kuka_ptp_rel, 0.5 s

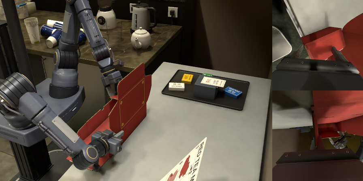R joints 18 52 2 81 55 74 47, 546 -119 69, 6 97 -25, -100 6 1, 3. L joints -35 18 -18 126 -39 17 118, 429 95 87, 45 -18 -87, 81 -33 49, 101. Torso joints 448. Base. Camera 998 -882 796, -38 77 -51, 91 42 -3

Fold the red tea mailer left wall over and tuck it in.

R: GRIP(0.2)
L: PTP_REL {A1 6.23, A2 8.60, A3 6.90, A4 -11.24, A5 9.85, A6 14.36, A7 -8.93}
L: GRIP(100.3)
